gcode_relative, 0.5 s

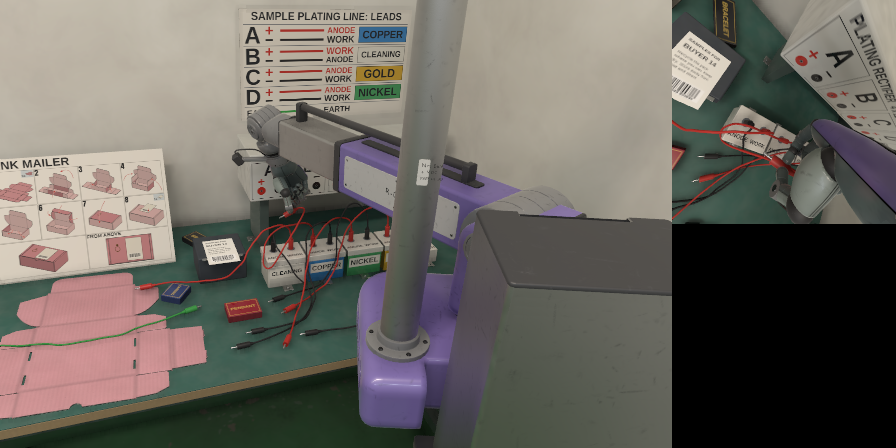R 535 361 201, -48 -35 -80, 87 -9 -48, 0, tips 19 37 105, 19 57 103, 7 33 70, -8 29 64, -17 31 56. Base. Camera -673 276 819, 88 -1 -47, 2 -100 5

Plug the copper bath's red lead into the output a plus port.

G91 G1 X23.5 Y26.5 Z1.1 A10.2 B-14.1 C-33.1 S0.0
